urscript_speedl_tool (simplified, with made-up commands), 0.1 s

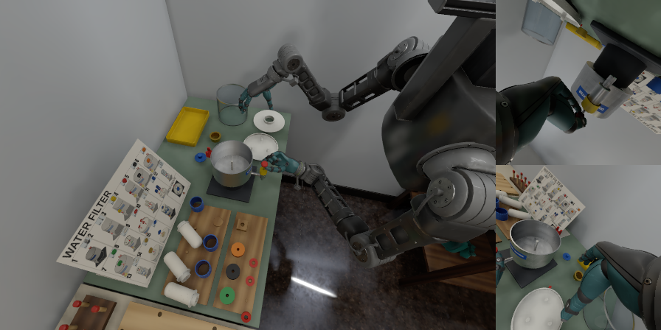R 57 605 691, 0 100 0, -99 0 -16, 96, tips 15 -12 123, 21 106 124, 4 106 125, -13 107 122. L 93 715 493, -75 -44 -49, 54 0 -84, 4, tips 17 -33 123, 16 -60 124, 6 -44 64, -10 -43 57. Base. Camera 1638, 3 82 57, 100 -3 0

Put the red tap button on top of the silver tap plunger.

right: speedl(in_tool([0.000, 0.000, 0.000, 0.00, 0.00, 0.00]), a=5)
right: rq_move(0)
right: set_thumb([0.000, 0.000, 0.000])
right: set_index([0.000, 0.000, 0.000])
right: set_middle([0.000, 0.000, 0.000])
right: set_ring([0.000, 0.000, 0.000])
left: speedl(in_tool([0.013, 0.005, -0.003, 0.00, 0.00, 0.00]), a=5)
left: rq_move(255)
left: set_thumb([0.000, 0.000, 0.000])
left: set_index([0.000, 0.000, 0.000])
left: set_middle([0.000, 0.000, 0.000])
left: set_ring([0.000, 0.000, 0.000])
set_base([0.000, 0.000, 0.00])
